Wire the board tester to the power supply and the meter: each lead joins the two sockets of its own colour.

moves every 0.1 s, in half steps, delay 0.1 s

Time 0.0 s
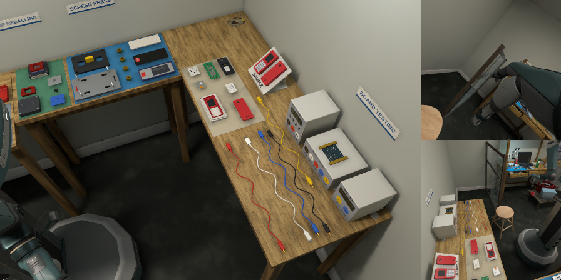C556 R407721291533588465555452431096t515488623i521606624m504606625e390605304

hold
Rm500498500
Ri498500500m500481499
Ri496500500m500456485
Ri495500500m501444462
Ri496500500m502456456
Rm502480467
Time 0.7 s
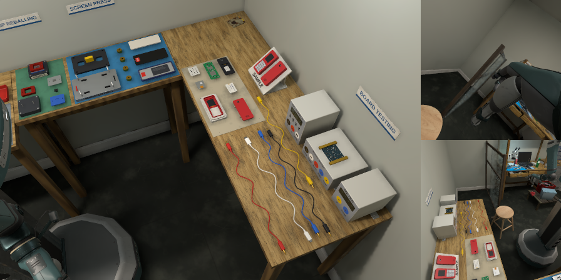C556 R407721291533588465555452431077t515488623i517605624m505555602e390605304

hold
Rm501498493
Rt500501501i500498501m500500495
R520498494507500498500t500511502i499484500m500500496
R551494485514498497500t500512502
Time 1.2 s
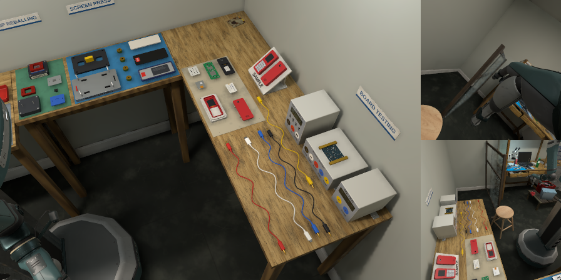C556 R407721290533588466555453431071t515488623i516604624m506544576e390605304

R571490504530498495500t500514501
R577484541545500493500i500490487
R575480575555502494500i501488484
R569478593559504499500t500501497i502490485
R555478605560508504500t500505494i501491493
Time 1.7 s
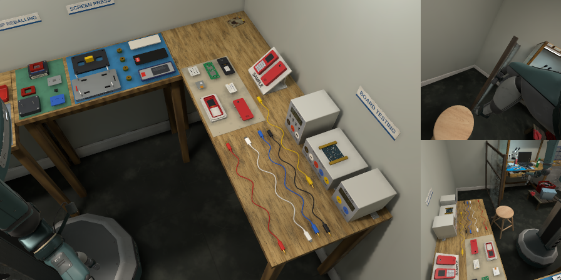C556 R428717304538593504552483416042t515504624i516578610m506544574e391587323

R540478612558512508500t500510486i501490498
R533478614554514513500t500511484i500495500
R532478611550516517500t501510487i501495500
R541478605546520522500t501509493
R555478596542522526500t501509498
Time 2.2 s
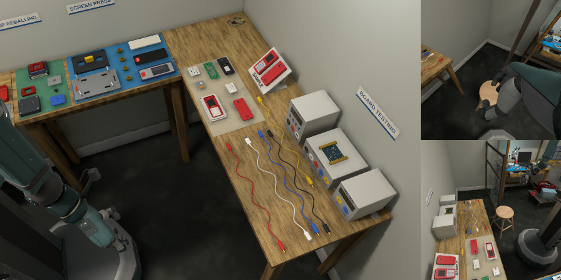C556 R437711333530585543538531412023t516518607i517569608m506544574e387574343

R563478590536522529500t500502499i501496499
R563480588529524530500t501508497i502488495m500500497
R551484574522522526500t501502500i499500500m500499500
R535488553512516520500t500503500i499503501m500500501
R519492529506508511500t500500501m500500502
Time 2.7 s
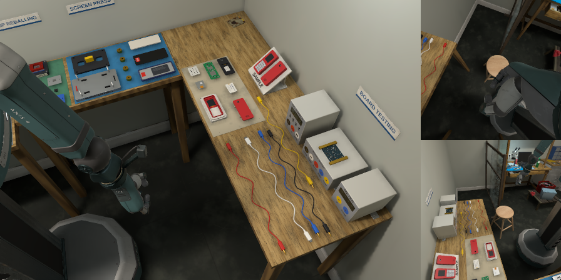C556 R451706354521579557510556418013t517526606i518565607m506543574e389573354

hold
hold
hold
B505500505
B518500518
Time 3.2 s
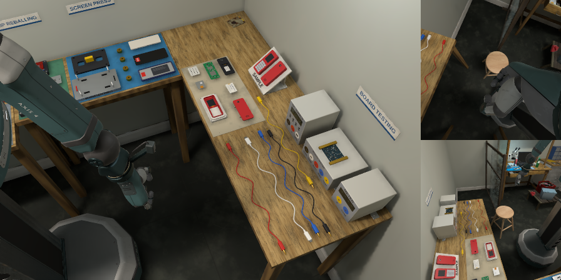C556 R452706355520579558508557418014t517526606i517567608m506544575e389573355

B534501534
R509504505 B545502546
B549502549
B546502544
B536501535
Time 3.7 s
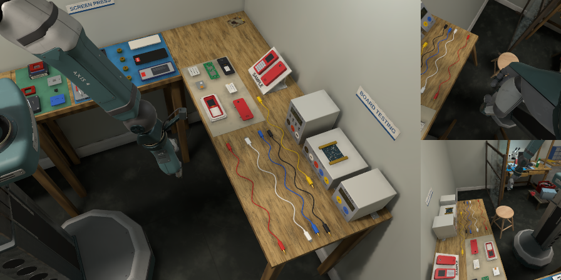C556 R472706384511579560521557421014t517526606i517567608m506544575e410573374

B519501519
B506500509
B503500511
R496498496 B506500523
R504502504 B510501536
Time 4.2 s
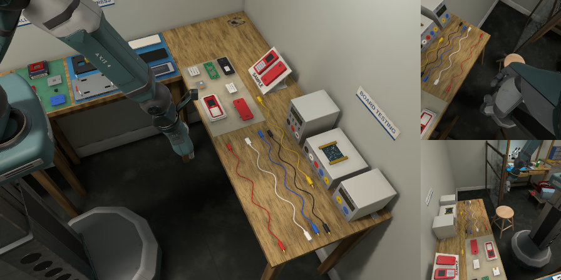C556 R475705394507579561526557422014t517526606i517567608m506544575e415573381

B514501547
R499500501 B517501556
B519501563
R499500501 B521502570
B523502575
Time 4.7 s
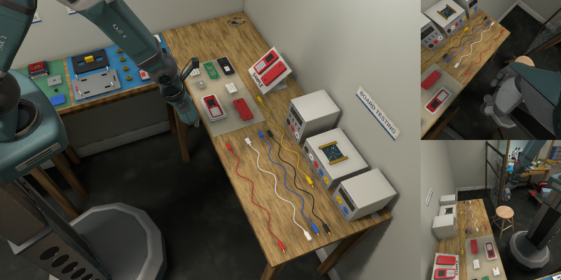C556 R474706427493579561542557430014t517526606i517567608m506544575e419573400

B524502576
B524502577
B523502576
B522502573
B520502569
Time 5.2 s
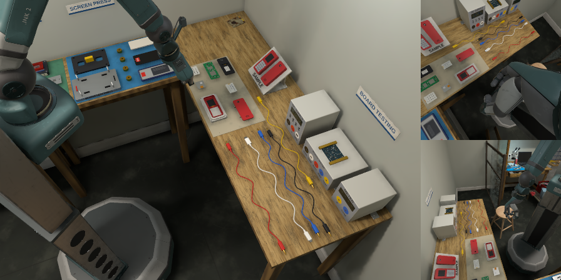C556 R463706468476579556561557445014t517526606i517567608m506544575e417573426

B518501562
B516501554
B514501545
B511501536
R500500500 B507501524
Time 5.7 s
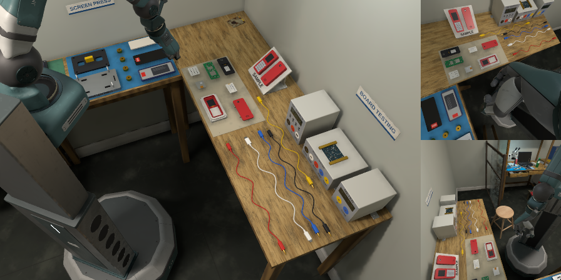C556 R449706492466579551570557457014t517526606i517567608m506544575e412573442

R501500499 B503501512
R503498497 B505501500
B515500488
B529500475
R503504506 B541499463
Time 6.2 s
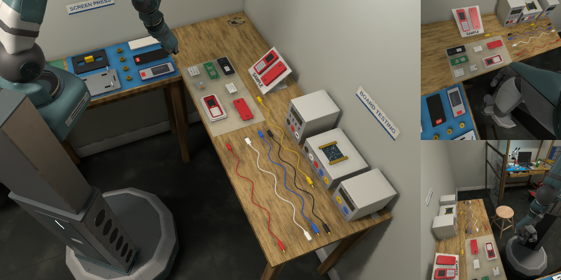C556 R452705497466579551570557457014t517526606i517567608m506544575e414573448

B552498454
B558497448
B562497446
B562497447
B559497450
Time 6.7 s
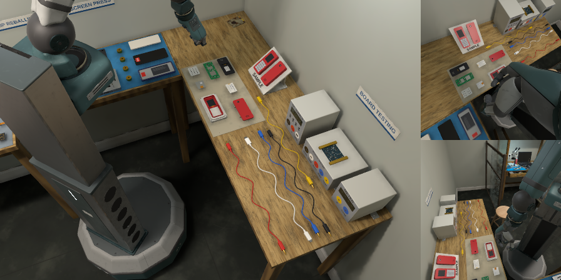C556 R481706510476579556561557445014t517526606i517567608m506544575e435573468

R501500499 B551497455
B542498464
B530498475
R496498499 B516499486
hold
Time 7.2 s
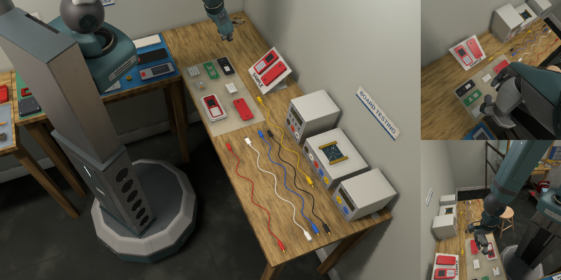C556 R502706515483579558554557438014t517526606i517567608m506544575e451573478

hold
hold
hold
hold
hold
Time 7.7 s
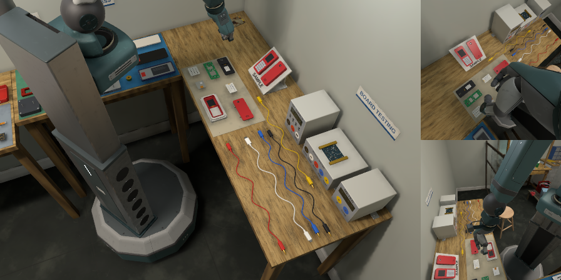C556 R501706515483579558554557438014t517526606i517567608m506544575e451573478

hold
R500502500
R501512501e500512500
R500524500e499524499
R499534499e499536499
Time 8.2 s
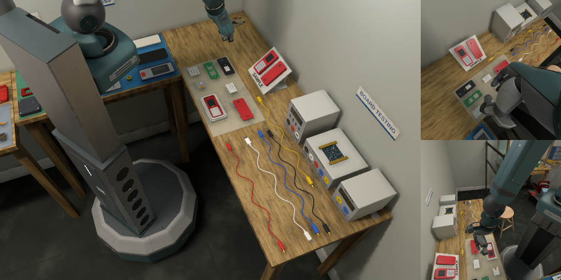C556 R501709514483579558554557438014t517526606i517567608m506544575e451576478

R500544500e501542501
R500554500e507550504
R500552500e506548503
R500546500e501544501
R500540500e500542500
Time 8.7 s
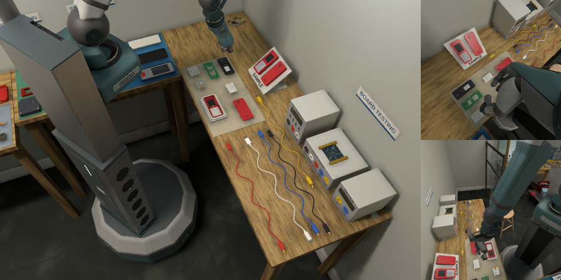C556 R501722514483579559554557438014t517526606i517567608m506544575e452588479

R500540500e500542500
R500538500e499540499
R500540500e499540499
R500540500e499542499
R500542500e500542500
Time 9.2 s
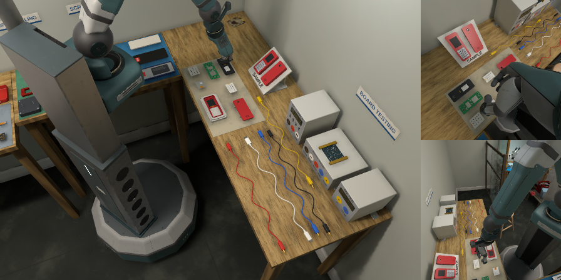C556 R501733515483579559554557438014t517526606i517567608m506544575e452600479

R500540500e500540500
R500540500e500540500
R500540500e499540499
R500540500e499542499
R500536500e494538497
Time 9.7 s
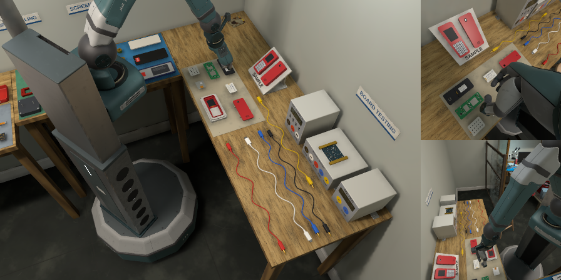C556 R501744515483579559554557438014t517526606i517567608m506544575e452611479

R499526499e493532496
R499514499e494518497
hold
hold
R503502497
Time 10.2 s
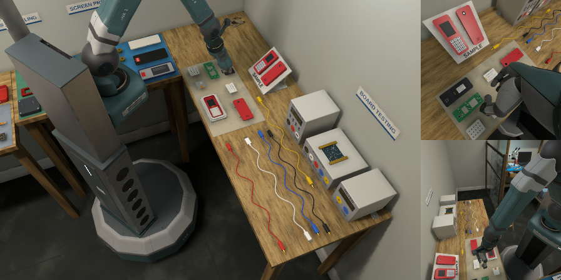C556 R501747514483579559554557438014t517526606i517567608m506544575e450615478

R507500484501502496500
R515500464504504490500
R525502433505508483500
R536502407505512477500
R541502393504514470500
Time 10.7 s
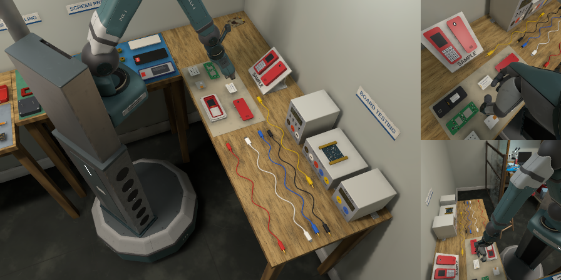C556 R505748504493579561556554437014t517526606i517567608m506544575e451614474

R544502384501514467500
R545502380498514468500
R545502380495514468500
R547502379492514468500
R545502380491514469500
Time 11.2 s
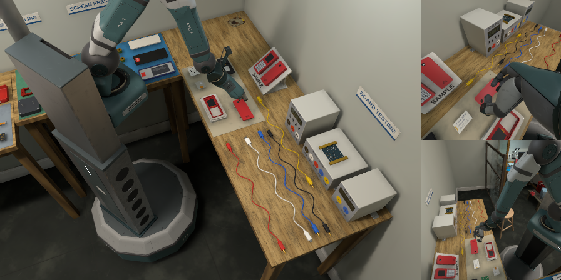C556 R520748472526577558562534429014t517526606i517567608m506544575e458616459

R547500379488514469500
R545500380485514469500
R542502383484514471500
R540504392482512472500
R530502416485508481500
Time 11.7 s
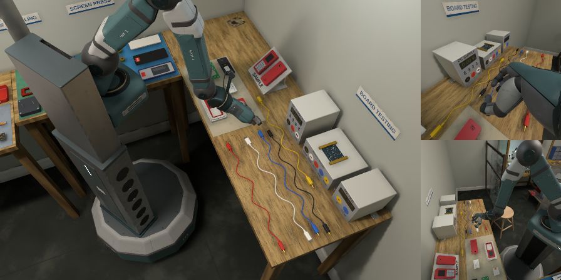C556 R531748445550574546559510420014t517526606i517567608m506544575e464622447

R518502443490506488500
R509500470
hold
hold
hold
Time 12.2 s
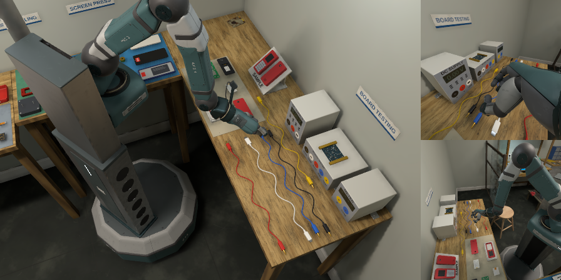C556 R535748434557572539556500417014t517526606i517567608m506544575e467626441

hold
Rt501498504i499504506
Rt501488514i498516515
Rt500474518i498529517
Rt500468513i499532509
Rt499472504
Rt498485499i501510498
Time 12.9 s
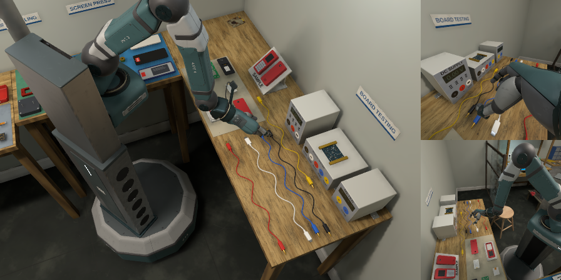C556 R535748434557572539556500417058t518498625i515599625m506544575e467626441

Rt498493498
Rt498498499
hold
R501500499t499508502i499493502
R511506488500502500500t500517502i500481502
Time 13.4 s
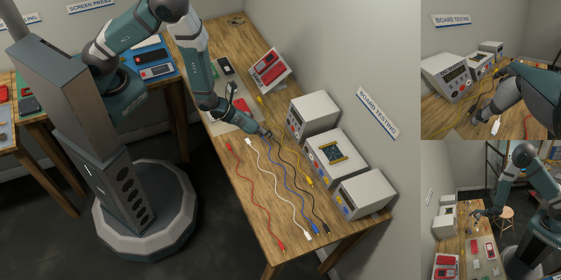C556 R535748434557572539556500417071t515488623i516605624m506544575e467626441

R523514475500504500500
R543520452500508500500t500512500
R562524432499510499500t500509499i500490499
R573526418499512499500t500510500i500488500
R577528413500512500500t500512500i500488500
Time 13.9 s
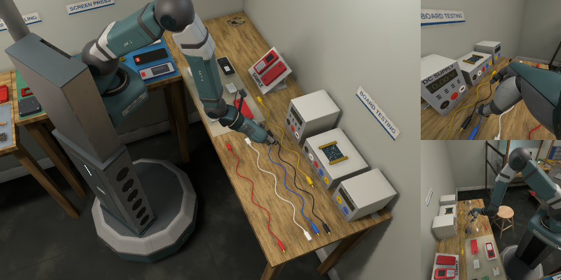C556 R545752425559572536552500415043t515507625i516585625m506544575e471632436

R569540419500510500500t500511500i500488500
R558552428500508500500t500509500i500488500
R541550448500506500500t500509500i500488500
R525540465t500502500i500495500
R509522481499502499500t500504500i500495500
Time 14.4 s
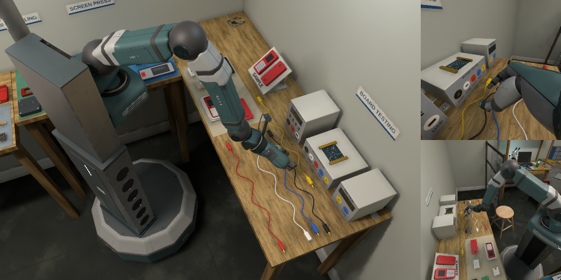C556 R563764406562572531545501410017t515523625i516565626m506544575e479650427

Rt500505500i500495500
R500500497
Rt500506500i501494500
Rt500506500i501494500
Rt500506500i501494500
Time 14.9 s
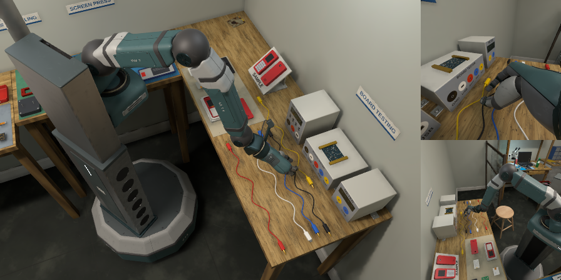C556 R563766404562572531544500410008t515529625i516558626m506544575e480651427

Rt499506500i500494500
Rt499506500i500495500
Rt500506500
Rt500506499
Rt500506500
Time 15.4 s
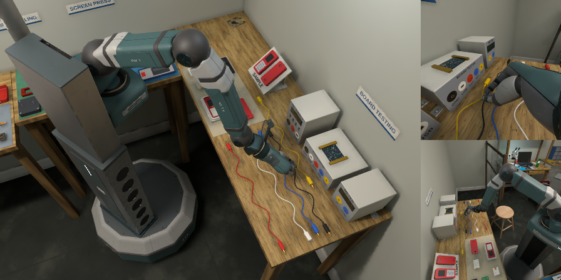C556 R563766404562572531544500410000t515537625i517550625m506544575e479651427

Rt501506498i501496499m500500499
Rm500500497
Rt500504498i500498499
Rt500505499i500497499m500500497
R501500501m500500498
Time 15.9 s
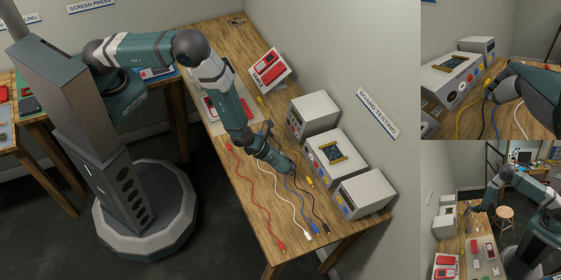C556 R563766404562572531544500410000t515538625i517549625m506544572e480651427

R514504505500498500500t500504499i500499500
R530508512500496500500i500499500m500500501
R539516517500494500500t501504498m500500501
R540520519500494500500t501504499i501497499m500500499
R526524511t501504499m500500498
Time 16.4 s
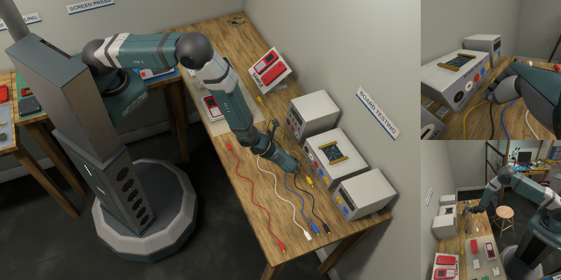C556 R571769408561572533547500412000t515539624i517550625m506544571e482656429

R510526504
R497524500t500503499i500500499
R491514497t500502499i500501500m500500501
R480506492500502500500m500500502
R470504488500504500500t500507498i501494498m500500501
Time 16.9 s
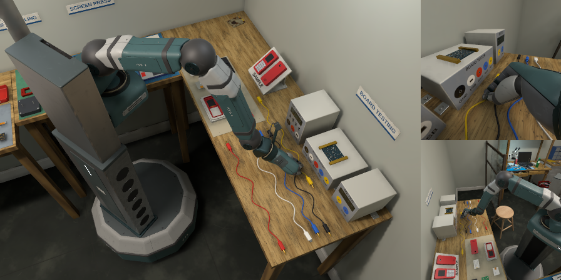C556 R570773407561572533547500412000t516538625i518549625m506544570e483660428

R463502484500504500500t500510497i501491497m500500498
R460502481500506500500i501492497m500500497
R459502483500506500500m500500497
R459502483500506500500i501492497m500500497
R459502483500506500500m500500497
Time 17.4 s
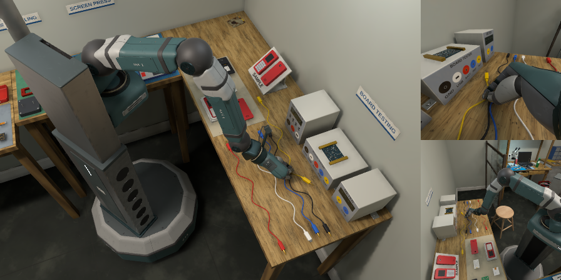C556 R560773403563572530543500410000t516539625i517549625m506544568e481657425

R459502483500506503500m500500497
R459500483500506503500m500501498
R461498483500506500500
R477488489
R494476497
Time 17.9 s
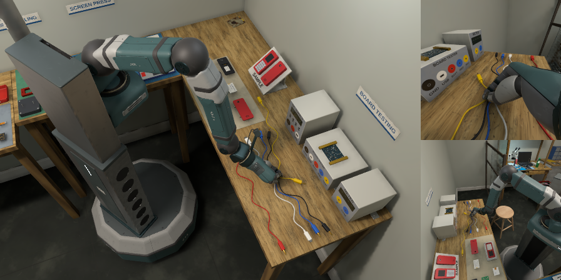C556 R551773399564572527538500408000t515539625i517548625m506545564e478654422

R504468501
R506466503t501509498
R504476501
Rt500505499i500499500m500500501
Rt500503499i500502500m500499504
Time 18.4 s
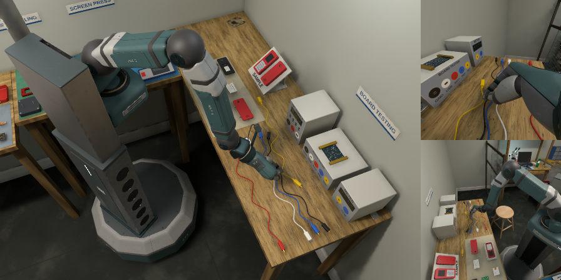C556 R552766399564572527539500408000t515538625i517548625m506545564e477648423

Rt500502499m500499506
Rm500499506
Rm500500505
Rt501504499
Ri500501500
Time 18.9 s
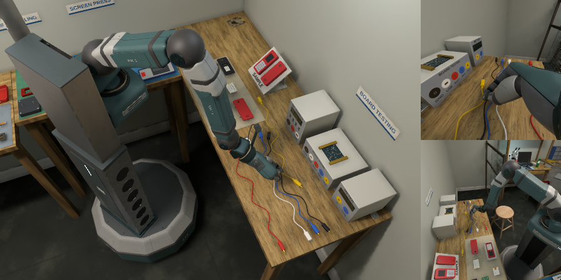C556 R552766399564572527539500408000t515537625i517549625m506544573e477648423

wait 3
R504500498t500503499
R515500490508508497500t500501499i500504501
R528502477521518492500t500495500i499511502m500500501
R542504465532526489500t500490499i498520502
R549508461536530488500t500489499i497521501m500500501
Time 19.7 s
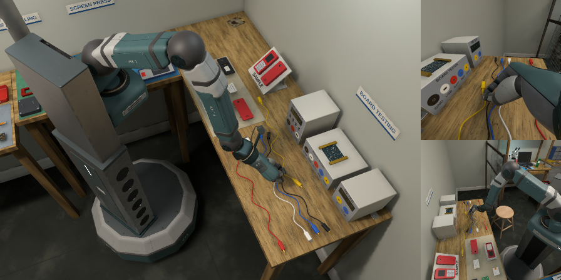C556 R556766396569566529531509405000t515535625i517552626m506544573e478651422

R546512464534528488500i498513499m500500501
R535516469527522489500t500496500i499505498
R521522484514512494500i500500499
R513524498
R514516514500498500500
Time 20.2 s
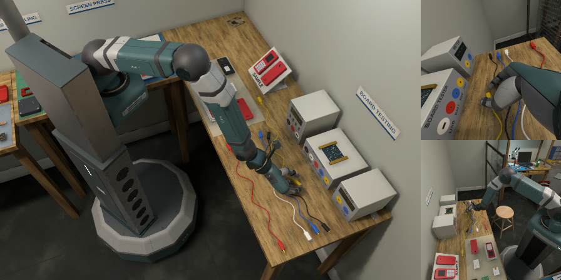C556 R566770389579553529514529405015t515526624i515568625m506544574e480660420

R520506522500496500500
R522500526500494500500t500501500
R520498528500494500500
R518498531500494500500
R515500534500494500500
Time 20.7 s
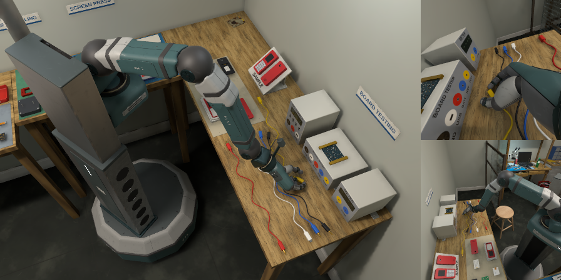C556 R572772396578553532519529406014t515526624i515568625m506544574e482662424

R511500535500494500500
R505500535500494500500
R501500537500494500500
R498500534500494500500
R496496524
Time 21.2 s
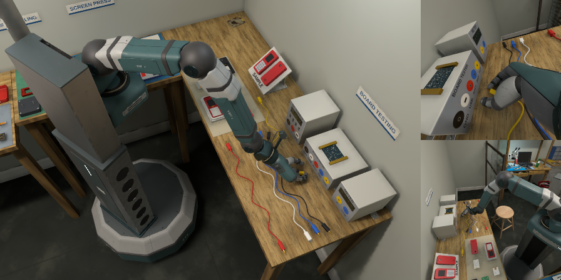C556 R573772405576553536524529407014t515527624i515568625m506544574e484661428

R495492514
R493488504
R492486500
R494488500
hold
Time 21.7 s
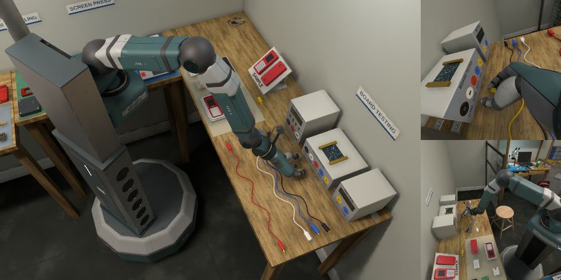C556 R571769407576553537524529408014t515527624i515568625m506544574e483658429

hold
hold
hold
hold
hold
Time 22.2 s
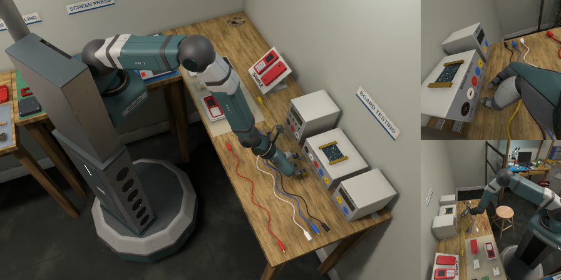C556 R571769407576553537524529408014t515527624i515568625m506544574e483658429

hold
hold
hold
R499500499497498500500i499501500
R498502490486492500500
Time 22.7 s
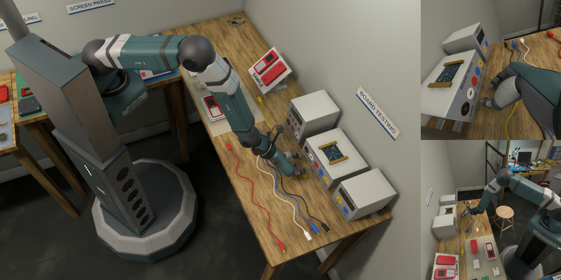C556 R571769407576554537525529408014t515527624i515568625m506544574e483658429

R498502479472484501500i500501500
R497502475463480501500
R497502475465480502500
R498500484476488502500
hold
